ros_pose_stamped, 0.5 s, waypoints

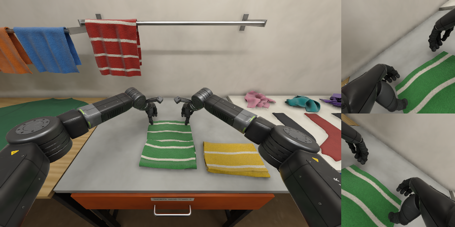R 705 -82 223, -3 13 -99, 99 11 -2, 61, tips 15 9 124, 21 85 126, 4 85 125, -12 85 121, -27 83 111. L 707 100 224, -3 -13 -99, -99 12 2, 60, tips 15 -9 124, 21 -85 125, 4 -84 125, -13 -85 122, -28 -87 110. Base. Head 0 30. Camera 149 0 681, 80 0 -60, 0 -100 0
right_pose: {position: {x: 0.7045, y: -0.0819, z: 0.2230}, orientation: {x: -0.666, y: -0.743, z: -0.038, w: 0.056}}
right_gripper: {position: 0.0605}
right_thumb: {thumb_x: 0.0152, thumb_y: 0.0092, thumb_z: 0.1244}
right_index: {index_x: 0.0208, index_y: 0.0848, index_z: 0.1256}
right_middle: {middle_x: 0.0036, middle_y: 0.0847, middle_z: 0.1252}
right_ring: {ring_x: -0.0123, ring_y: 0.0846, ring_z: 0.1213}
right_little: {little_x: -0.0270, little_y: 0.0834, little_z: 0.1107}
left_pose: {position: {x: 0.7066, y: 0.0997, z: 0.2235}, orientation: {x: 0.662, y: -0.746, z: 0.039, w: 0.056}}
left_gripper: {position: 0.0602}
left_thumb: {thumb_x: 0.0147, thumb_y: -0.0092, thumb_z: 0.1242}
left_index: {index_x: 0.0209, index_y: -0.0846, index_z: 0.1254}
left_middle: {middle_x: 0.0044, middle_y: -0.0843, middle_z: 0.1248}
left_ring: {ring_x: -0.0125, ring_y: -0.0851, ring_z: 0.1217}
left_little: {little_x: -0.0280, little_y: -0.0868, little_z: 0.1095}
base: {forward: 0.0000, left: 0.0000, turn_left: 0.000}
head: {pan: 0.001, tilt: 0.520}

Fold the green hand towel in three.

right_pose: {position: {x: 0.7107, y: -0.0809, z: 0.2175}, orientation: {x: -0.664, y: -0.745, z: -0.044, w: 0.048}}
right_gripper: {position: 0.0609}
right_thumb: {thumb_x: 0.0154, thumb_y: 0.0093, thumb_z: 0.1243}
right_index: {index_x: 0.0211, index_y: 0.0849, index_z: 0.1249}
right_middle: {middle_x: 0.0036, middle_y: 0.0845, middle_z: 0.1252}
right_ring: {ring_x: -0.0129, ring_y: 0.0849, ring_z: 0.1215}
right_little: {little_x: -0.0276, little_y: 0.0874, little_z: 0.1092}
left_pose: {position: {x: 0.7112, y: 0.0993, z: 0.2171}, orientation: {x: 0.662, y: -0.747, z: 0.043, w: 0.048}}
left_gripper: {position: 0.0601}
left_thumb: {thumb_x: 0.0148, thumb_y: -0.0086, thumb_z: 0.1242}
left_index: {index_x: 0.0210, index_y: -0.0846, index_z: 0.1253}
left_middle: {middle_x: 0.0044, middle_y: -0.0841, middle_z: 0.1248}
left_ring: {ring_x: -0.0125, ring_y: -0.0848, ring_z: 0.1215}
left_little: {little_x: -0.0283, little_y: -0.0861, little_z: 0.1095}
base: {forward: 0.0001, left: 0.0000, turn_left: 0.000}
